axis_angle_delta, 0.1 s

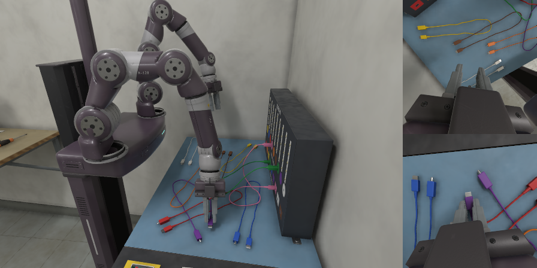R 384 -190 32, 5 -38 -92, -99 -11 -1, 15. L 341 289 256, 18 -16 -97, -68 -74 0, 30. Base. Camera 464 -731 562, -17 90 -40, 98 17 -3

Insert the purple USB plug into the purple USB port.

right position: 0.1 1.0 4.2; rotation: 0.00 0.01 1.00 7.0; gripper: 0.0
left position: -0.1 0.0 0.0
base: 0.0 0.0 0.0
